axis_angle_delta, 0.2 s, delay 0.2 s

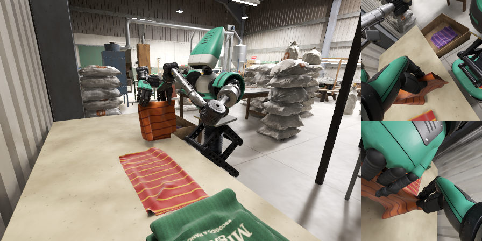R 503 35 1065, 25 13 -96, 0 99 13, 0, tips 15 35 124, 21 48 125, 5 49 126, -13 47 122, -28 49 109. L 359 25 1060, -5 8 -100, -1 100 8, 0, tips 15 -32 124, 21 -46 124, 5 -47 125, -12 -47 122, -28 -86 110. Base. Camera 799 981 1268, -46 -84 -29, -88 48 1

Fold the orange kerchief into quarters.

right position: 0.1 -2.7 -2.7; rotation: 0.99 -0.13 -0.03 2.8; thumb: 0.5 4.0 -2.1; index: -0.3 -2.1 -1.1; middle: 0.0 -1.3 -0.7; little: 0.0 0.0 0.0
left position: 0.0 -2.6 -2.7; rotation: 1.00 0.04 -0.03 2.9; thumb: 0.5 -3.8 -1.9; index: -0.2 2.0 -1.1; middle: 0.0 1.1 -0.6; ring: 0.0 0.0 0.0; little: 0.0 0.0 0.0
base: 0.0 0.0 0.0
